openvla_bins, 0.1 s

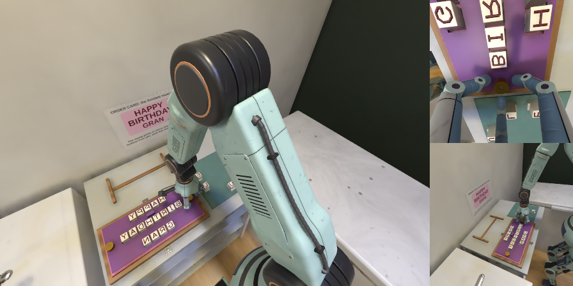R -102 220 723, 0 68 73, 2 -73 68, 43, tips 0 -30 147, 26 15 147, -26 15 147. Base. Camera 1544, 0 -68 -73

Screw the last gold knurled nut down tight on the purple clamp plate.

128 123 122 128 128 128 81 128 128 128 127 128 128 128 128 128 128 128 128
